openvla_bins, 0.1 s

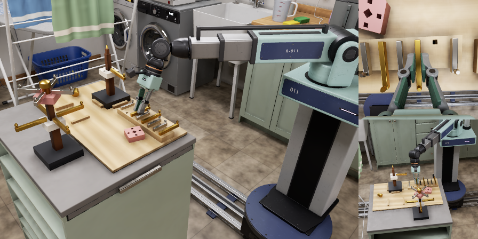R -144 -40 1149, -35 91 21, -69 -41 60, 9. Base. Camera 635, 4 -85 -53

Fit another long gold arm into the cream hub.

129 118 124 128 128 128 0 128 128 128
